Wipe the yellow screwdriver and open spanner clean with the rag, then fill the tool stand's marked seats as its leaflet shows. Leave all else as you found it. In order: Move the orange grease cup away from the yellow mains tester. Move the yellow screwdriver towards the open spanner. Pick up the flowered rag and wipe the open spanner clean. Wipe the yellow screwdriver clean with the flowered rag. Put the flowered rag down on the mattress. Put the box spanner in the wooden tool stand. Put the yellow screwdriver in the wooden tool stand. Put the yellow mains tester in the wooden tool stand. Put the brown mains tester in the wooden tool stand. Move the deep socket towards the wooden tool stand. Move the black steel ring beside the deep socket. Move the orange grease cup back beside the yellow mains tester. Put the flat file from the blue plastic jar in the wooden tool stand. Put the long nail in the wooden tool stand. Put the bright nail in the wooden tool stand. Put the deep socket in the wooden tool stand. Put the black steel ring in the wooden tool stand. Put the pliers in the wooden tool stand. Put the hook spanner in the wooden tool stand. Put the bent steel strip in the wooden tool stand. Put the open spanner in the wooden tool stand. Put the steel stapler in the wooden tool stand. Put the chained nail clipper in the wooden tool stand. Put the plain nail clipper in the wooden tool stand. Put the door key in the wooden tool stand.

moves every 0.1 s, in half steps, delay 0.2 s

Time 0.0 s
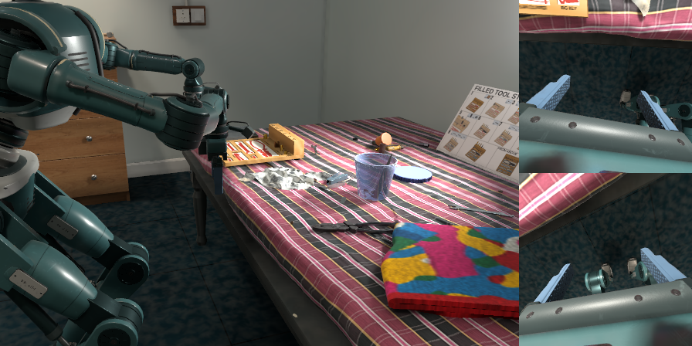C520 R470618537500600501514501401110e460559462 L444612635500600500513500401110e370548648

hold
E490505
E465518
E432536
E402553
E385562
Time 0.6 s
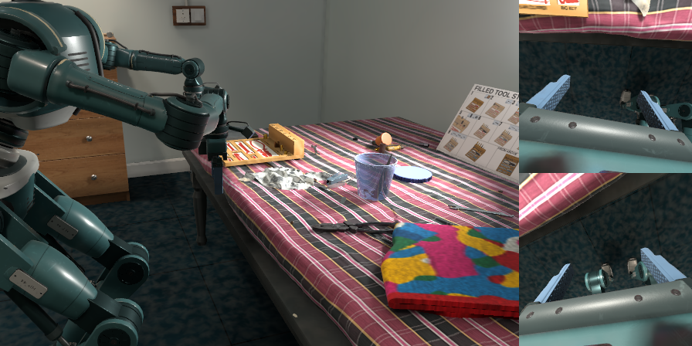C520 R470618537500600501514501401110e460559462 L444612635500600500513500401110e370548648

E386561
E404551
E437533
hold
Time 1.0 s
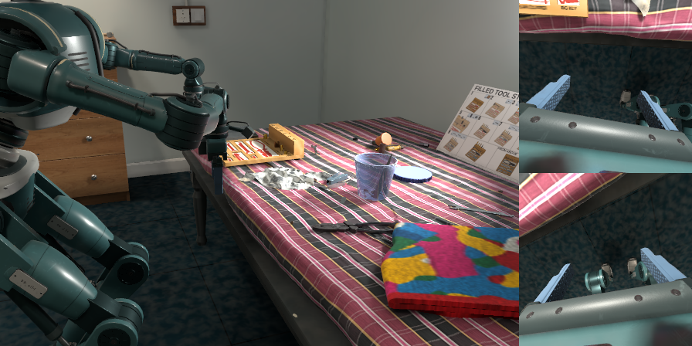C520 R470618537500600501514501401110e460559462 L444612635500600500513500401110e370548648

hold
hold
hold
hold
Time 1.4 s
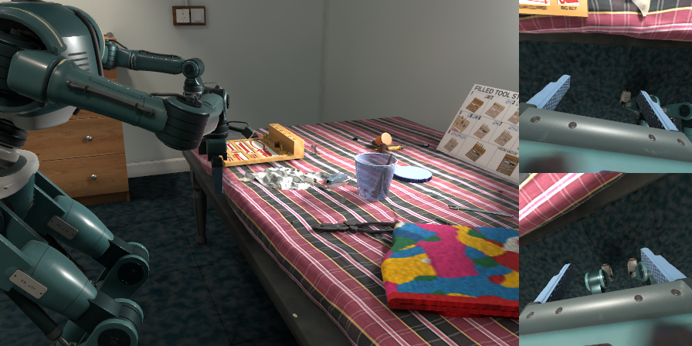C520 R470618537500600501514501401110e460559462 L444612635500600500513500401110e370548648

hold
E501500
E511500
E533499
E564497
E595496
E622495
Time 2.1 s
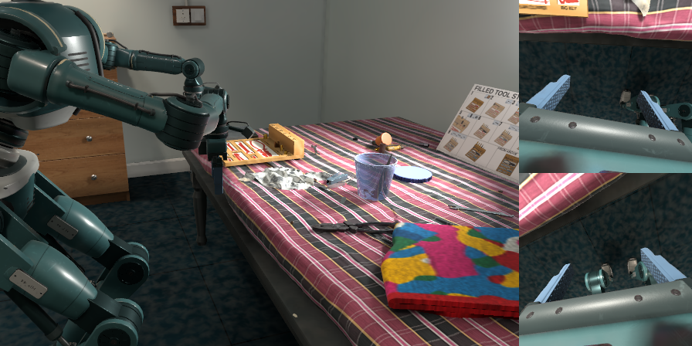C520 R470618537500600501514501401110e460559462 L444612635500600500513500401110e370548648

E641494
E652493
E652493
E643494
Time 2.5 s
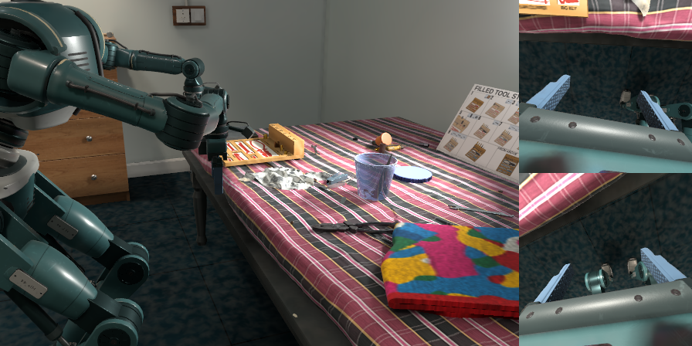C520 R470618537500600501514501401110e460559462 L444612635500600500513500401110e370548648

E624494
E598496
E565497
hold
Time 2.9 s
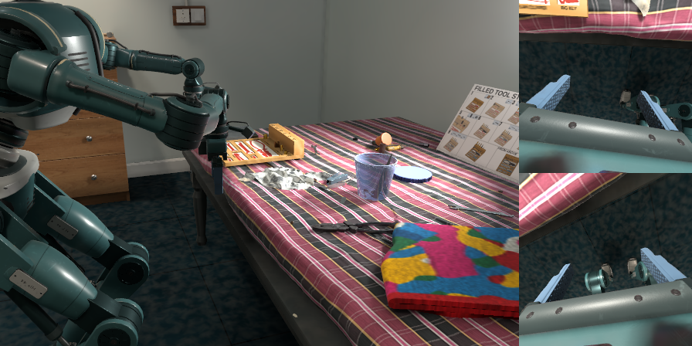C520 R470618537500600501514501401110e460559462 L444612635500600500513500401110e370548648

hold
hold
hold
hold
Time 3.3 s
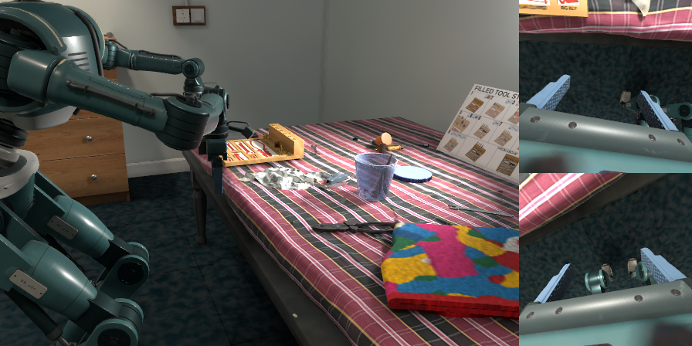C520 R470618537500600501514501401110e460559462 L444612635500600500513500401110e370548648

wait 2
R500496500 L500496500
R500482500e500482500 L500482500e500482500
R500466500e500466500 L500466500e500466500
R500462500e500460500 L500462500e500460500
R500472500e500470500 L500472500e500470500
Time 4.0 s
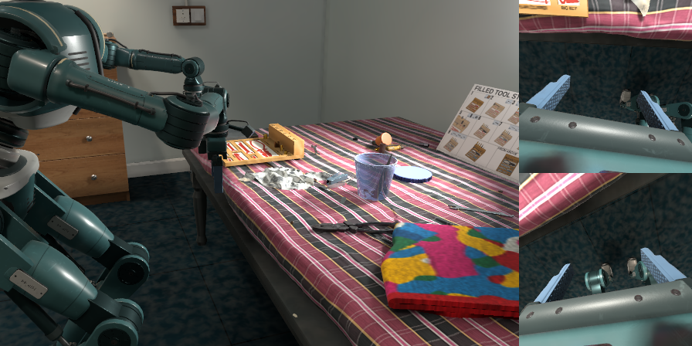C520 R470617537500600501514501401110e461557462 L444610635499600500513500401110e370547648

R500486500e500484500 L500486500e500486500
Le500496500
hold
hold
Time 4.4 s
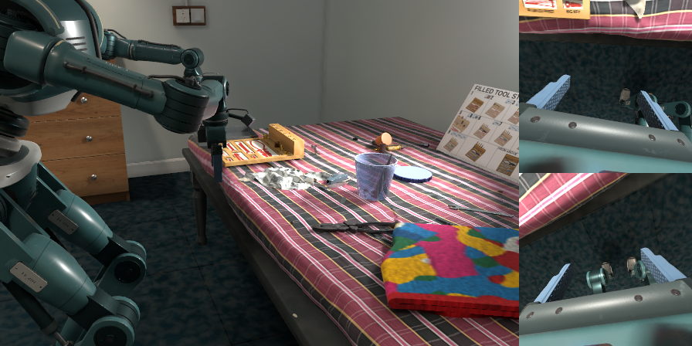C520 R470610537500600501514501401110e461551462 L444604635500600500513500401110e370540648

R514498453500500494500 L530502459501504486500
R526498405502500490500 L560506415505510472500
R531498387503500488500 L569506397506512466500
R529496389501500488500 L570504399504512466500
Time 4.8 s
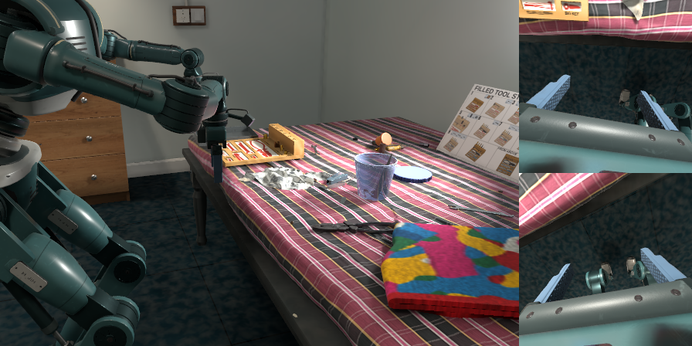C520 R472610530504600501514500401110e461550452 L448605629507600501511500401110e373545647

R527496391499500488500 L570506401502512466500
R529498391501500488500 L570506401504512466500
R529498391501500488500 L570504401504512466500
R529498389499500488500 L568502399504510466500
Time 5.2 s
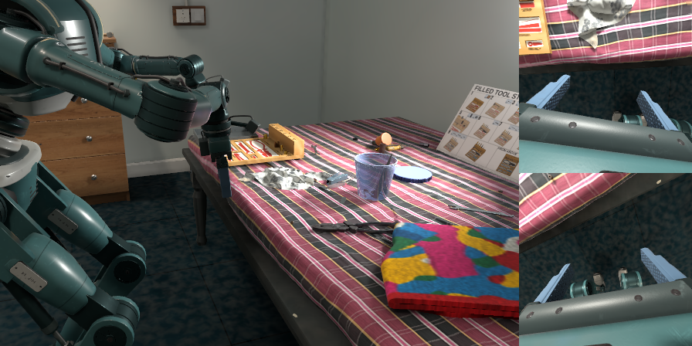C520 R478610506513599502514501401110e456546428 L464606607532595503502502400110e381560640

R529496389501500488500 L568502399504512464500
R527496391501500488500 L568502399504512466500
R529496391501500488500 L568502399504512466500
R529498391501500488500 L562504407505510468500
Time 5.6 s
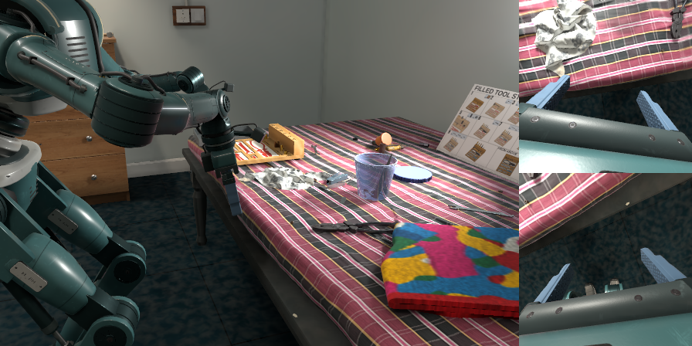C520 R485609481522597504515501401110e444541408 L479607585556583502494506400110e391574627

R529498391501502488500 L537502442503506480500
R525496399499502488500
R515496437500500492500
R505498480
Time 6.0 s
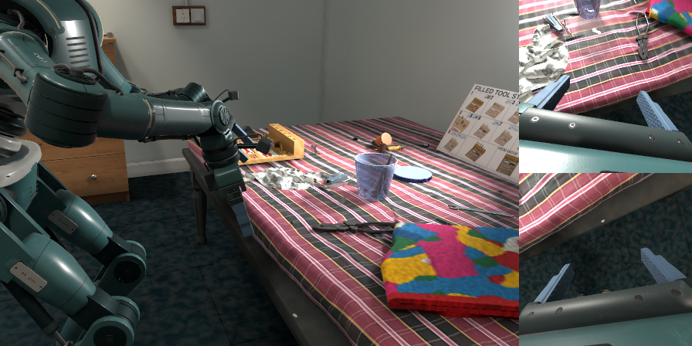C520 R490608460530595505514501401110e433537397 L490607568570571501490511401110e396581618

R502500498 L500502502
hold
hold
hold
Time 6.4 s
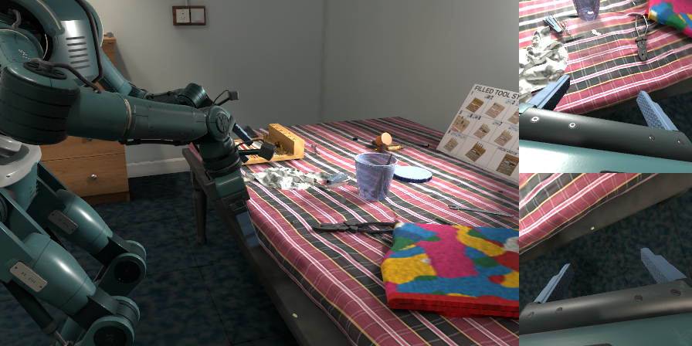C520 R492608452534594505514500401110e428536393 L490607569570571501490511401110e396581618

L502500498
L504494492500502498500e498506492
L509488484498506496500e495520476
L513482475498506494500e490536456
L513480475500506494500e485546435
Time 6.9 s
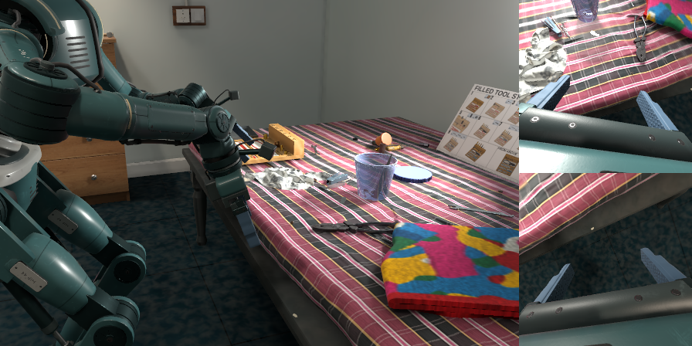C520 R492608452534594505514500401110e428536393 L490606567571570499489510401110e396581617

L511480481500504494500e478550421
L506490494500500496500e472550411
L500502508e468546407
L493514520502494502500e466536411
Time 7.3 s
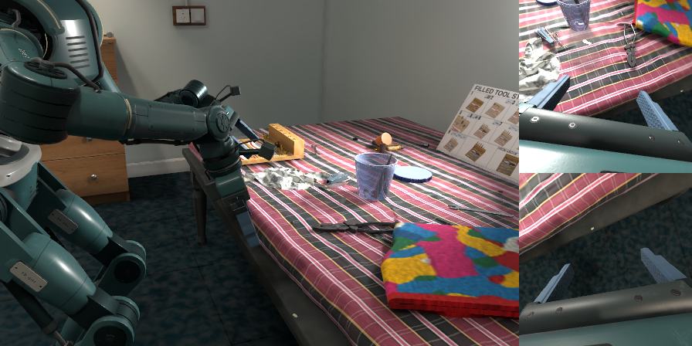C520 R492608452534594505514500401110e428536393 L493602563574567496486510402110e392593599

L487522525502492506500e468524419
L483524523500494508500e473516435
L487520515500496506500e480508457
L492510508e491504478
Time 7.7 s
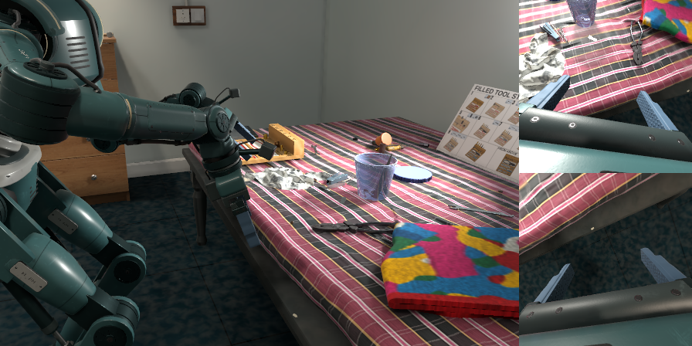C520 R492608452534594505514500401110e428536393 L491605567572569499489510401110e386598585

hold
hold
hold
E494500
E475501
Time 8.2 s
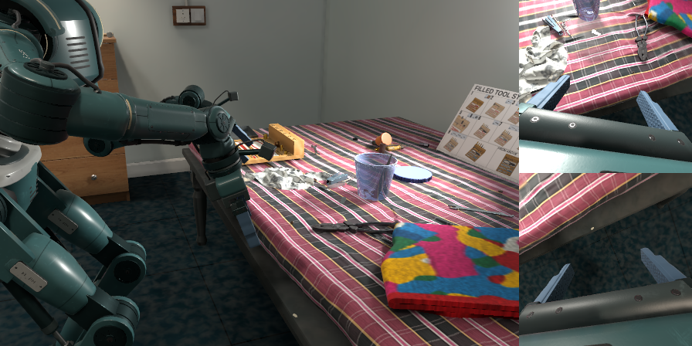C520 R492608452534594505514500401110e428536393 L490607569571571500490510401110e383600580

E446502
E414504
E385505
E363506
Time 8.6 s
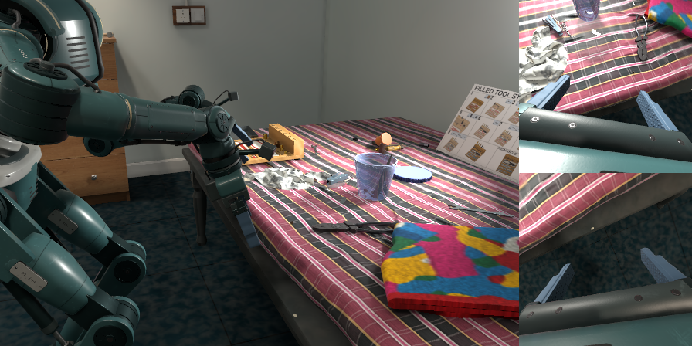C520 R492608452534594505514500401110e428536393 L490607569571571500490510401110e383600580

E350507
E347507
E353507
E369506
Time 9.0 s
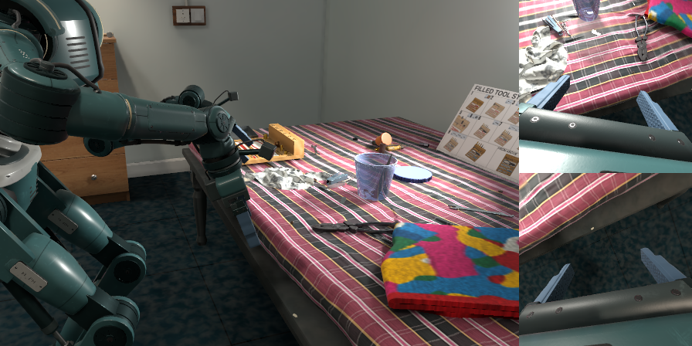C520 R492608452534594505514500401110e428536393 L490607569571571500490510401110e383600580

E394504
E425503
hold
hold
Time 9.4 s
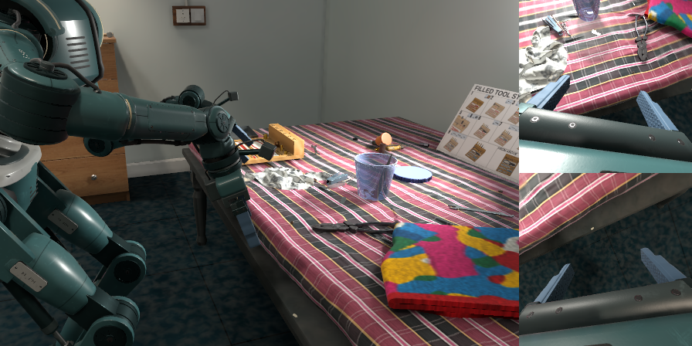C520 R492608452534594505514500401110e428536393 L490607569571571500490510401110e383600580

hold
hold
hold
hold
hold
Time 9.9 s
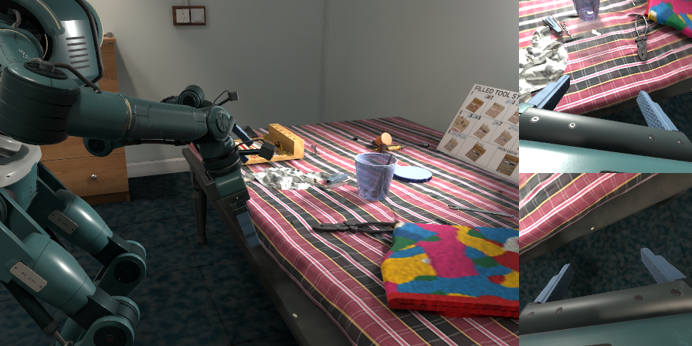C520 R492608452534594505514500401110e428536393 L490607569571571500490510401110e383600580

hold
B500501500
B500502501
B500504501
B500505502
B500507502
B500508503
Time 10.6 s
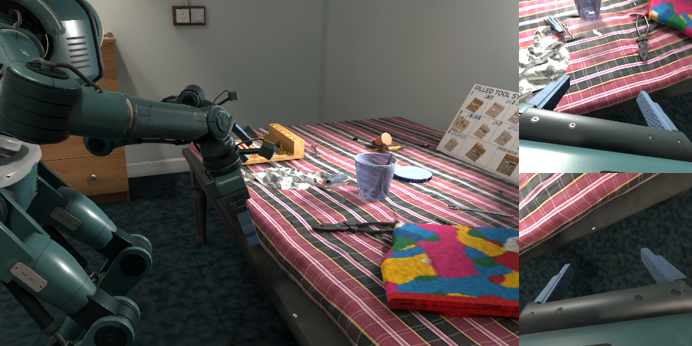C520 R492608454534594505515500401110e428536395 L489607571571571500490510401110e383600581

B501510503
B501511504
L500502500 B500512504
B500513504
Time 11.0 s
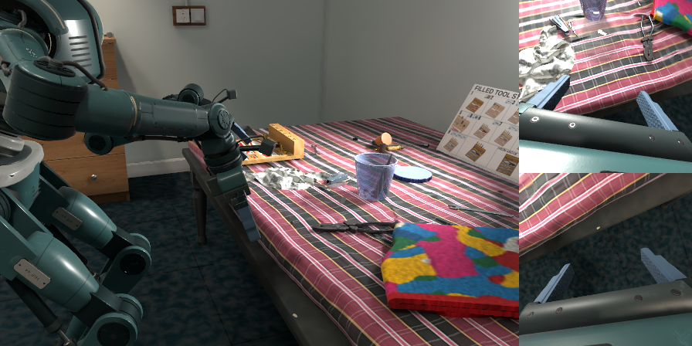C520 R493608458534594505515500401110e429536398 L489607575571571501491510401110e382600584

B500515505
B501516506
B501518506
B501519506
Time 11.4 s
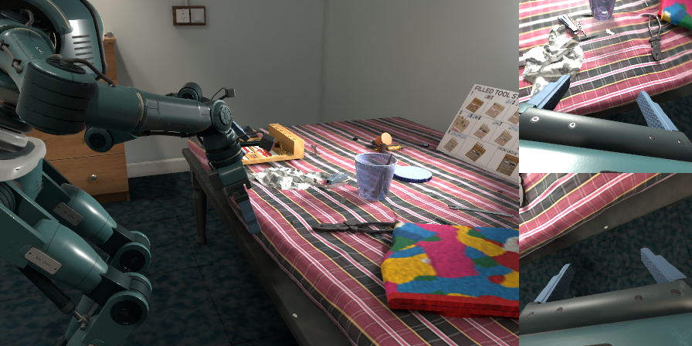C520 R493608467534594506517500401110e430536407 L487607584571571502493510401110e380600592

B500520506
B500521507
B501522508
B501524508
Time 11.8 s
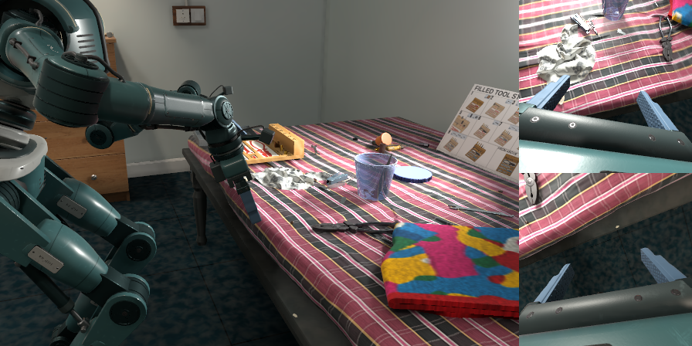C520 R492608478533594507519500402110e431536417 L484607595571571503495510401110e377600601

B501525508
B500526509
B500527509
B501528509
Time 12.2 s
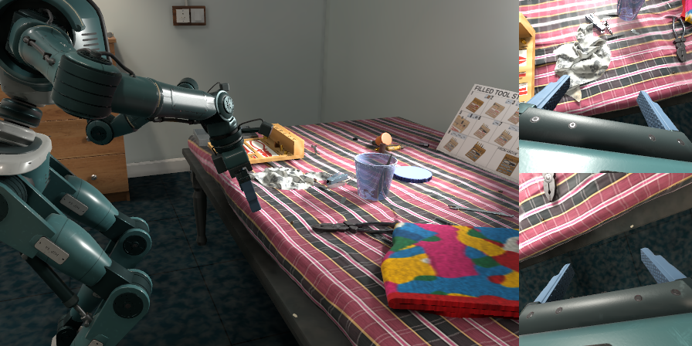C520 R492608493533594507522500402110e432536430 L481607609571571505497510401110e374600612

B501529510
B501530510
B501531510
B501532511
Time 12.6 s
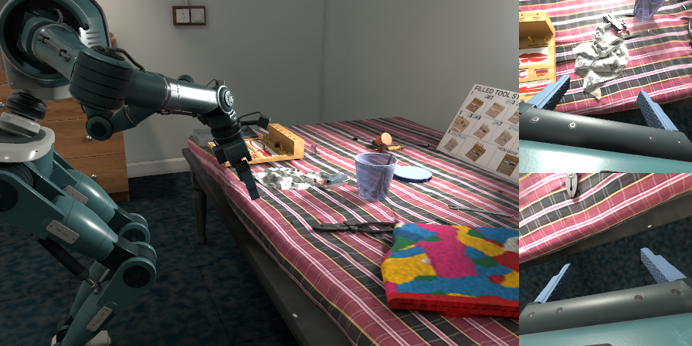C520 R491608509533594508524500403110e433536444 L476607625570571507500510401110e369600625

B500533511
B500534511
B501535511
B501535512
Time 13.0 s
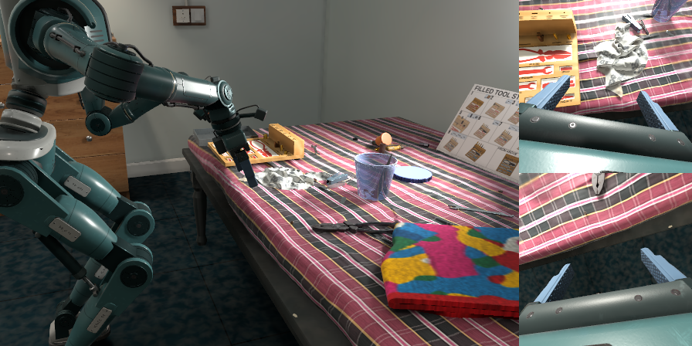C520 R489608525533594509527500404110e433536457 L471607641570571509503510401110e365600636

B501536512
B501536512
B501537513
B501538513
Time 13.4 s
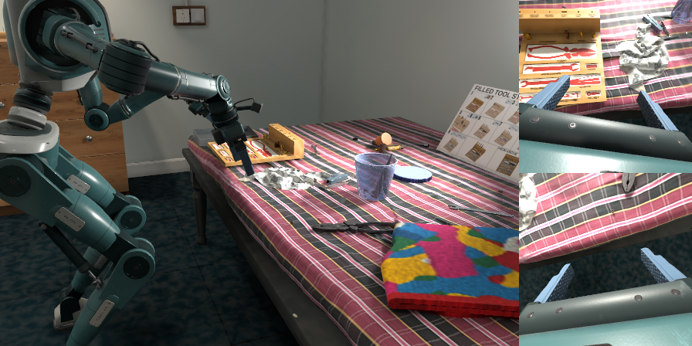C520 R487608548532594511531500405110e433536479 L464607663570571512507510401110e357600655

B501538513
B501539513
B501539513
B501539513
